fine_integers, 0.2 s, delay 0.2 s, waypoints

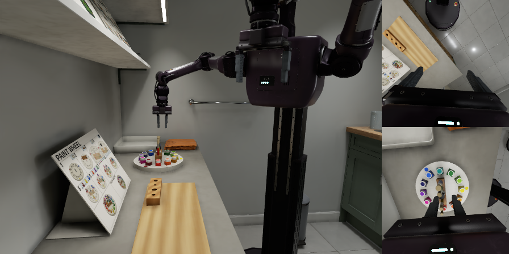R 127 -662 220, 1 -1 -100, -70 71 -1, 32. L 490 82 486, 0 0 -100, 0 100 0, 110. Base. Camera 1091 334 470, -77 -62 -18, -63 78 1
12710,-66196,21979,-11952,29006,-161,3234,49025,8224,48645,3,-31404,-35,11000,0,0,0

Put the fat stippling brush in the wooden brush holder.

10331,-55586,21694,-11948,28982,68,3234,49029,8214,48604,0,-31415,-12,11000,15,11,3
